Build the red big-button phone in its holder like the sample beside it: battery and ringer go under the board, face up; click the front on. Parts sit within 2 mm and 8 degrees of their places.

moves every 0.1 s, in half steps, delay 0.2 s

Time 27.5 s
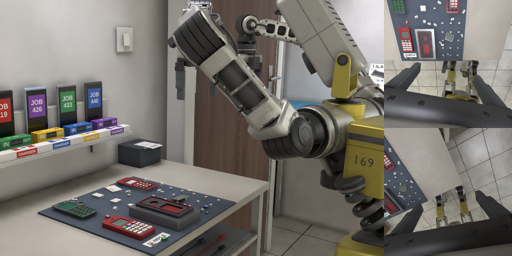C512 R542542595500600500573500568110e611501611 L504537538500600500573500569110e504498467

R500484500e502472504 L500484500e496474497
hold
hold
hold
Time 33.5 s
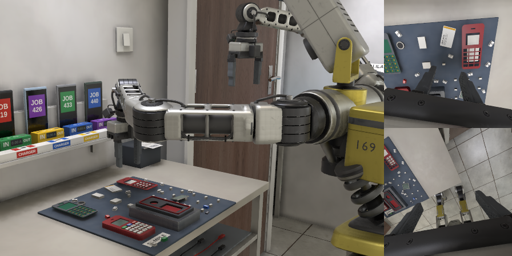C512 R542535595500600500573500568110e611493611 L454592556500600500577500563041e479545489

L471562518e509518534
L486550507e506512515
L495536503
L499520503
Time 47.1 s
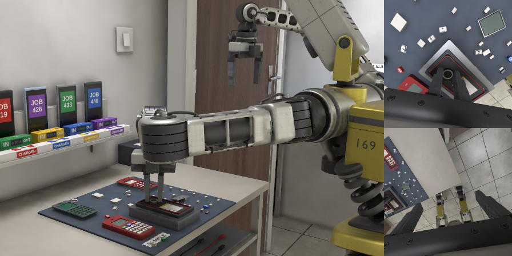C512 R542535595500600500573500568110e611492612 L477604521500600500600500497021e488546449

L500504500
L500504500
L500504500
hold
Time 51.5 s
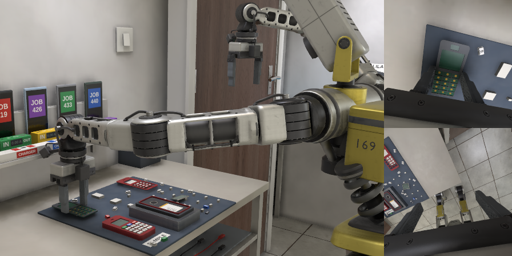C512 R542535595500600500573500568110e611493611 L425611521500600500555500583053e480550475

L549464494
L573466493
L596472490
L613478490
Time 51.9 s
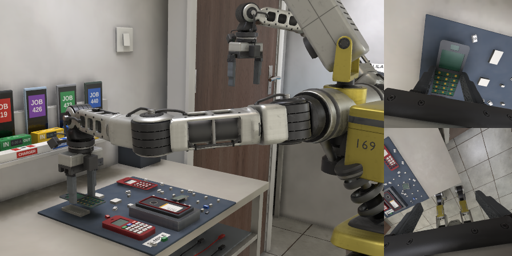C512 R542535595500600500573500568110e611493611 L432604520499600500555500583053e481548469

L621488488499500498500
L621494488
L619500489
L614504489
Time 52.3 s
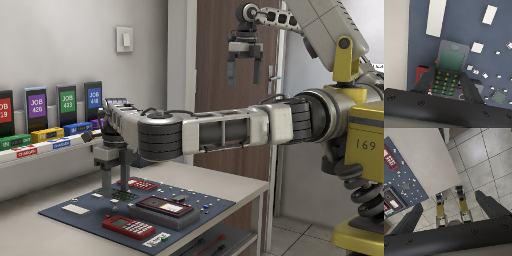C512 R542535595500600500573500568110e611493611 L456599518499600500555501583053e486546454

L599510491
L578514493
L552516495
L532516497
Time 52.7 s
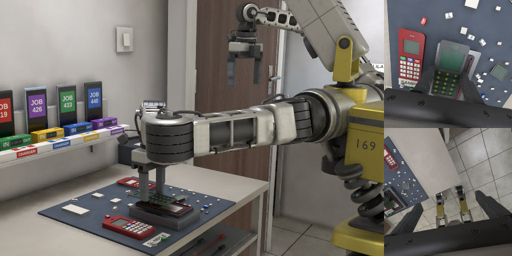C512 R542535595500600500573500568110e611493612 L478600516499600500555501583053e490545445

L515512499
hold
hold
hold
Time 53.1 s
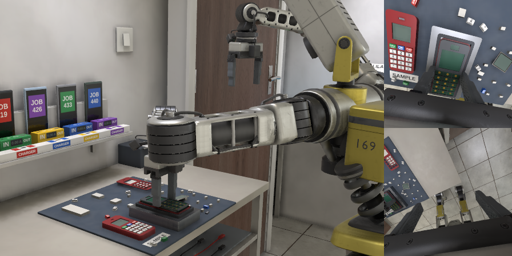C512 R542535595500600500573500569110e611493611 L484603515500600500555500583053e491545444

hold
L500500500
L502502499
L500502500
L498502501
L498502501
L500504500
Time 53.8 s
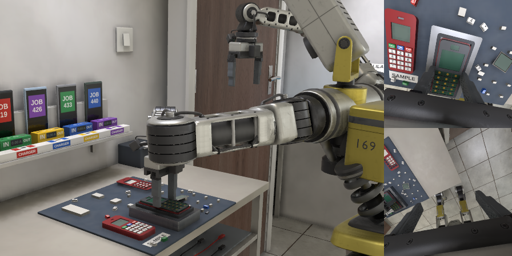C512 R542535595500600500573500569110e611493611 L484603515500600500555500583053e491545444

hold
hold
hold
L500500500500500500504
hold
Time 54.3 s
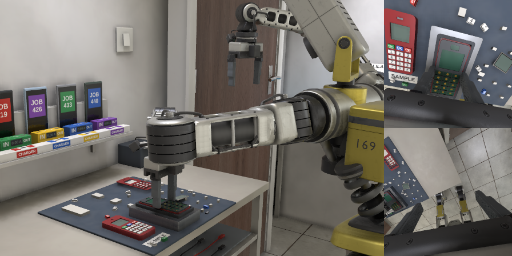C512 R542535595500600500573500568110e611493611 L484604515500600500555500583053e491545444

L500496500
L500490500
L500476500500500500465
L503458501
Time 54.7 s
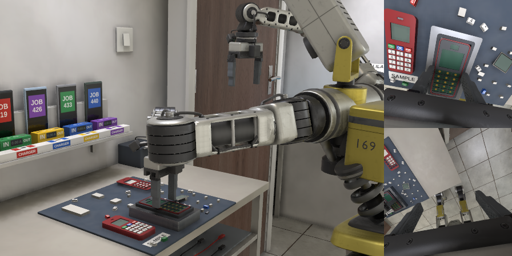C512 R542535595500600500573500568110e611493611 L484604515500600500555500583057e491545444

L511438503500498500500
L522420507500496500500
L542418512500492500500e487484518
Re501496502 L568428521500486500500e482482530
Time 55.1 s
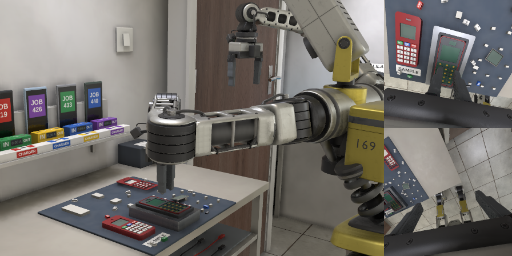C512 R542535595500600500573500568110e611493611 L486593516500600500554500584022e491544444

L586466525500482500500
L591518527499482498500
L580564523499484498500
L559592517499488498500
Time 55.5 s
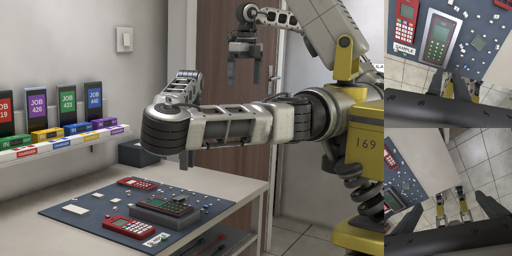C512 R542535595500600500573500568110e611492612 L501582520499600500545500589022e488541450

L537598510502492499500
L521588505502496499500
L511568503
L504548503500498500500
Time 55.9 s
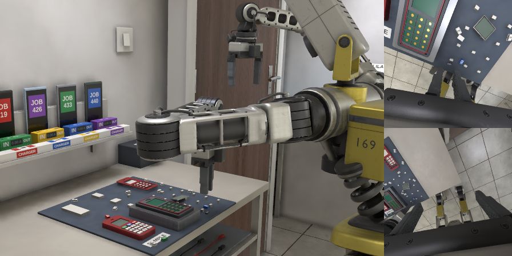C512 R542535595500600500573500568110e611492612 L511598523500600500538501592022e485546457

L500530500
hold
L500502500
Le497492499
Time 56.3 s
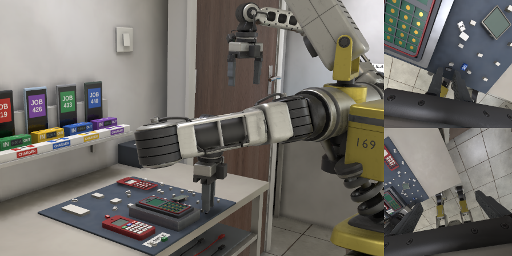C512 R542535595500600500573500569110e611492612 L513610524500600500537500593022e485550458

hold
hold
hold
L500506500
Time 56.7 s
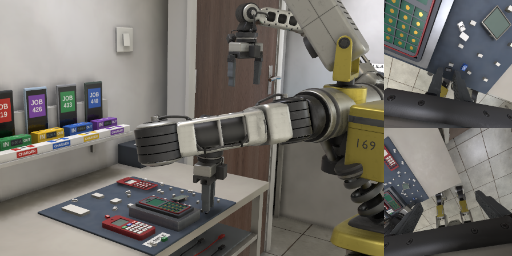C512 R542535595500600500573500568110e611493612 L513610524500600500537500593022e484550458

L500512500
L501514502
L501512502
L500510500
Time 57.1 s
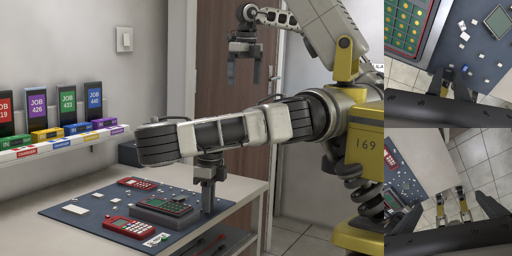C512 R542535595500600500573500569110e611492612 L513612524500600500537500593022e484550458

hold
L500504500
L500502500500502500491
hold
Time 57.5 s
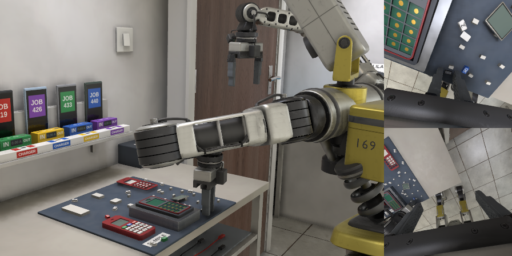C512 R542535595500600500573500569110e611492612 L513613524500600500537500593022e484551458

L500498500
L500492500
L498486501
L493474499
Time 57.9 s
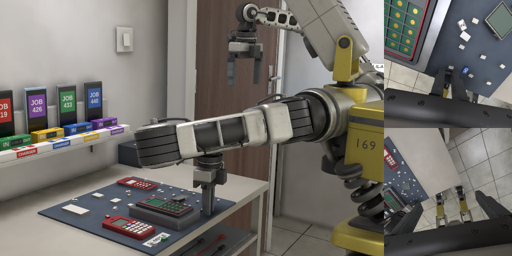C512 R542535595500600500573500569110e611492612 L513613524500600500538500593015e484551458

L486466499500502500500
L465460498500506500500
L443460499500508500500
L419468497500512500500
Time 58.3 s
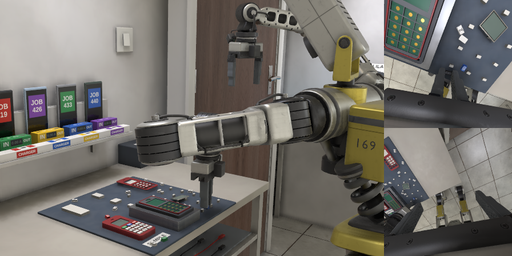C512 R542535595500600500573500568110e611492612 L511607524500600500539500592015e485549457

L403476497500514500500
L399486497500514500500
L402494498500514500500
L415504497500514500500
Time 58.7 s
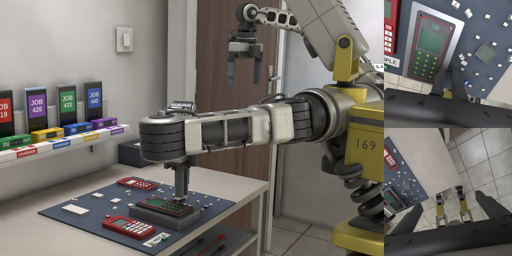C512 R542535595500600500573500569110e611492612 L492601523500600500547500588015e487546452

L433510497501510502500
L456514498501506502500
L475514500498504501500
L488510499
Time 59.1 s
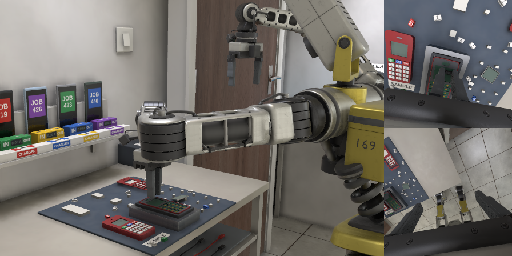C512 R542535595500600500573500569110e611492612 L476602523500600500554499584015e487546451

hold
L500500500501500502500
hold
hold
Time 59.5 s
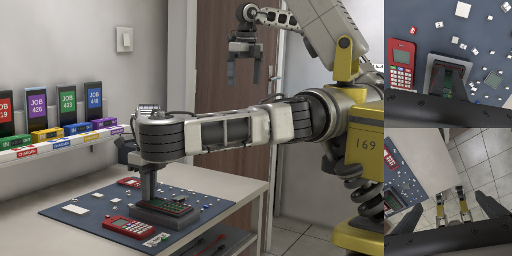C512 R542535595500600500573500568110e611492612 L474603522500600499555500583015e487546452

L503502501
hold
L500504500
hold
L498504501
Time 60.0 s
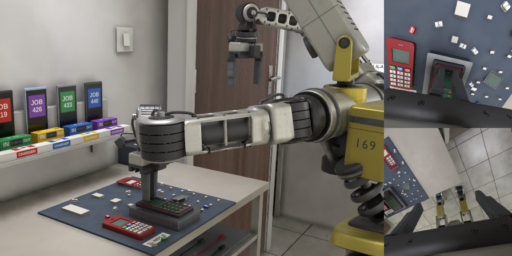C512 R542535595500600500573500568110e611492612 L474604523500600500555500583015e487546452

hold
L500502500
hold
hold
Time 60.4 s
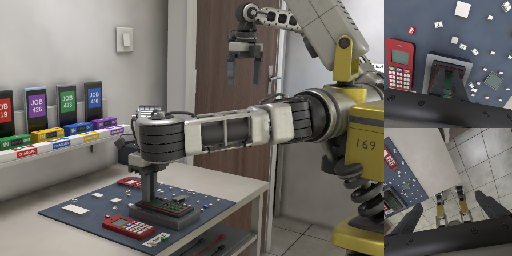C512 R542535595500600500573500569110e611492612 L474604523500600500555500583015e487546452

L500498500
L499496498
L501496497
L501498497
hold
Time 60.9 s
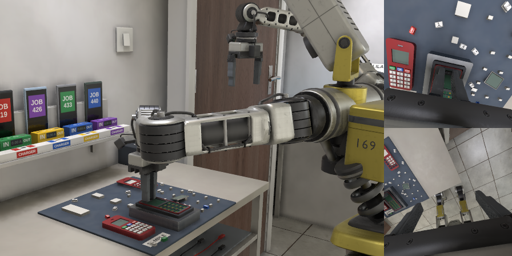C512 R542535595500600500573500569110e611492612 L474604523500600500555500583015e487546452

L499502503
hold
L501504502
hold
hold
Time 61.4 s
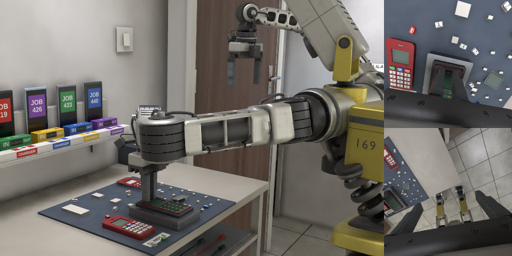C512 R542535595500600500573500569110e611492612 L474604523500600500555500583015e487546452

hold
L500500500500500500503
hold
L499496498
L499490498
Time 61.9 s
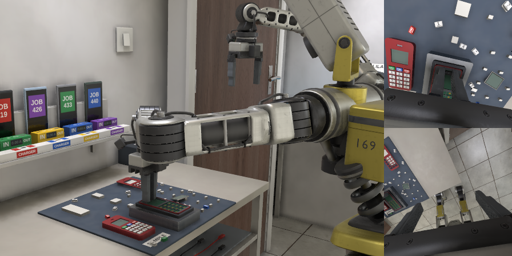C512 R542535595500600500573500568110e611492612 L474604523500600500555500583018e487546452

L506484508499504498500
L517480523497508495500
L529482539494514489532
L542490557491520487500e472500571
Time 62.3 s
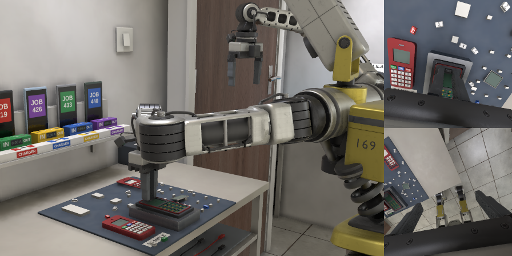C512 R542535595500600500573500568110e611492612 L474603523500600500556500583018e487546452

L553500570490526485500
L558510576491528482500
L554520569492526481500
L543530556494522485500
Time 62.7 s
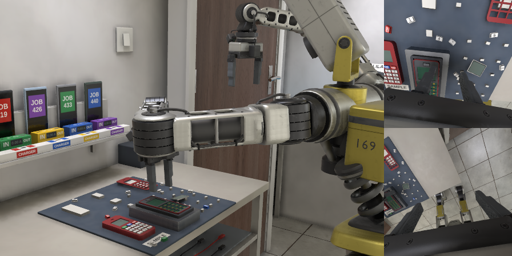C512 R542535595500600500573500568110e611493612 L482600534508599493567499574050e481547466

L529532539496514488500
L516532521499508494500
L505524509
hold
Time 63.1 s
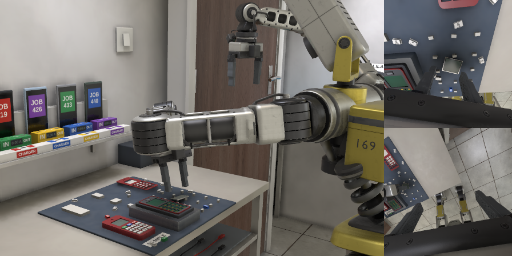C512 R542535595500600500573500569110e611493611 L492605546518598487577495563050e479551482

hold
hold
hold
L502506499
L504512500499500503500
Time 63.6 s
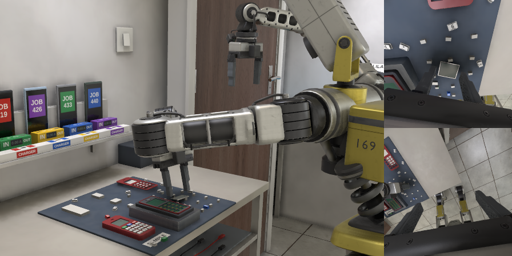C512 R542535595500600500573500569110e611493612 L493609548519597486579494561050e480552483

L504514498
L502512499
L501510497
L502506499
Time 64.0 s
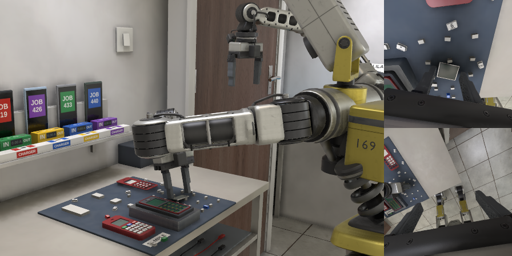C512 R542535595500600500573500568110e611493612 L493611548518597486579495561050e480553483

hold
L500502500
L500502500500500500490
L500500500
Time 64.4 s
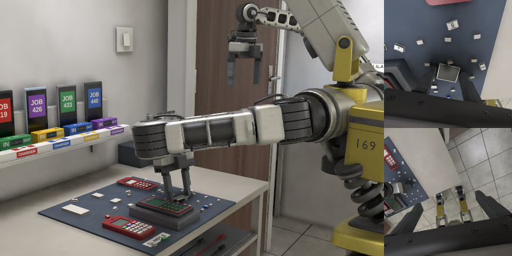C512 R542535595500600500573500568110e611493612 L494612547518597486579495561050e480554483

hold
hold
hold
L500494500
L499484498
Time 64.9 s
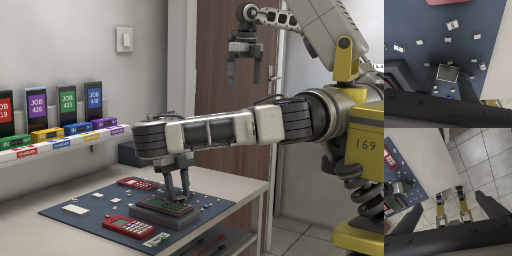C512 R542535595500600500573500568110e611493612 L494612547518597486579495561042e480554483

L496472493501498502500
L492464484502494504500
L480460463504488507500
L468462440507480512500
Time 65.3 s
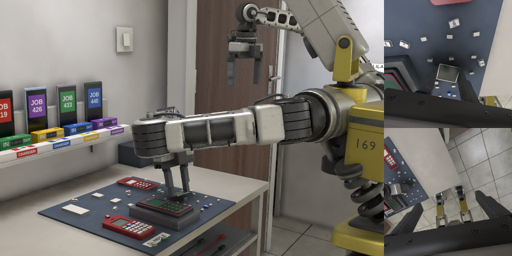C512 R542535595500600500573500568110e611493612 L493608546517598486578495562042e480552482

L458472420508474516500
L453484412509470518500
L457496419508472516500
L465504435507478514500
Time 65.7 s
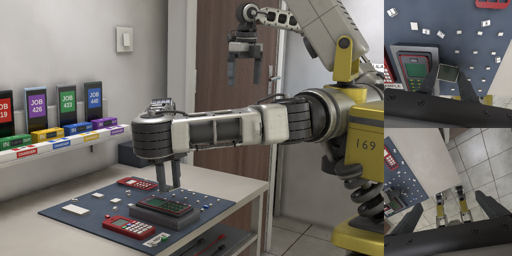C512 R542535595500600500573500569110e611493612 L486601532509599494568498574042e481548467

L477512456505486509500
L486516473503492505500
L493510488
hold
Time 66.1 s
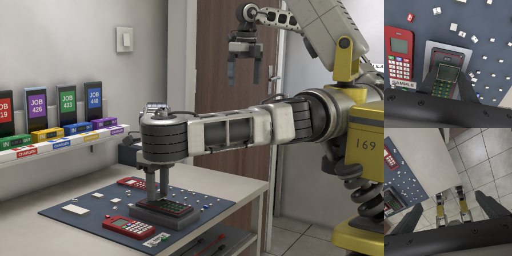C512 R542535595500600500573500568110e611493612 L479602520501600500556500583042e488546449

L500500500
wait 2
L501502502
L503502501
L500504500
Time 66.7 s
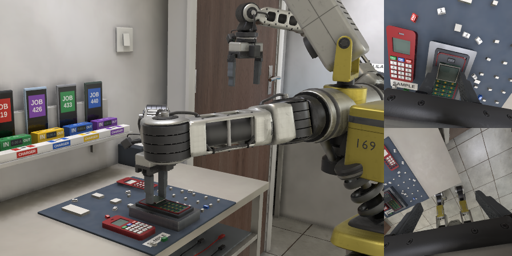C512 R542535595500600500573500568110e611493612 L479603519500600500556500583042e489545448

hold
L498504501
L500504500
hold
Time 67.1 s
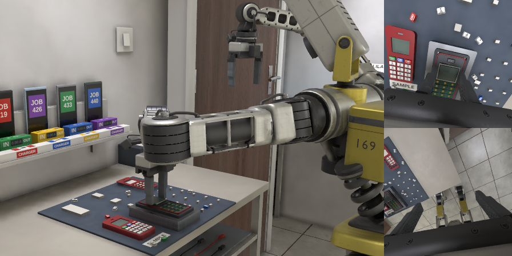C512 R542535595500600500573500569110e611493612 L479604519500600500556500583042e489546448

hold
hold
L500500500500500500503
hold
L500496500
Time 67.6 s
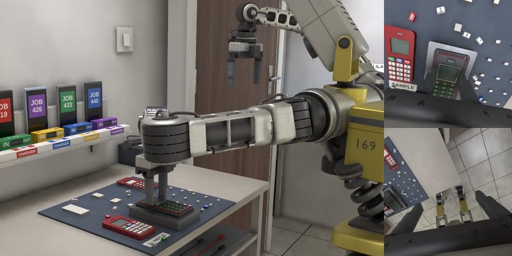C512 R542535595500600500573500569110e611493612 L479604519500600500556500583042e489546448

L500490500
L504484503500506500477
L514482506500520500500
L526484511500536500500
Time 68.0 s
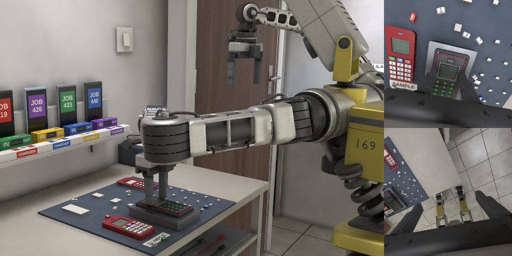C512 R542535595500600500573500569110e611493612 L479603519500600500556500583045e489546448

L534488514500550500500
L542492516500560500500e491496514
L548496518500566500500e491496516
L549500519500568500500e490500519
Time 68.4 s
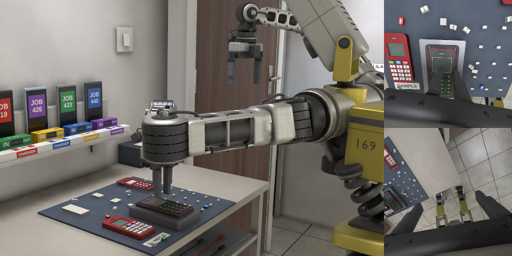C512 R542535595500600500573500568110e611493612 L484600521500600500574500567022e488545449

L549504519500568500500
L549506519500568500500
L549506519500568500500
L551510519499570498500
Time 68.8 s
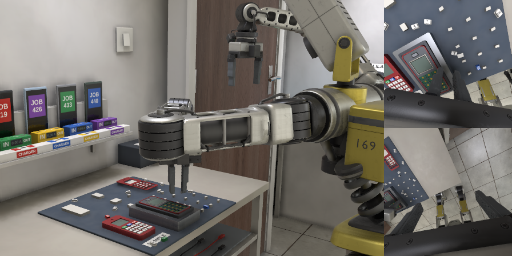C512 R542535595500600500573500569110e611492611 L493600525500600500596500529022e486545453

L551516519499570498500
L545520517500564500500
L537524514500554500500
L528528510500538500500e493506526
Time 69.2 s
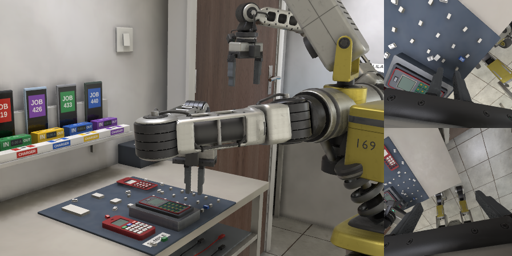C512 R542535595500600500573500568110e611493612 L503602529500600500598500478022e483548460

L520528508502524499500
L509520504502514499500
L503512501
hold
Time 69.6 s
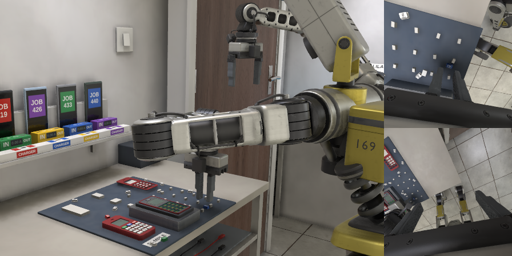C512 R542535595500600500573500568110e611493611 L511608532500600500583500444022e482550466

L500500500
hold
L500502500
L501508502
L501512502500502500500
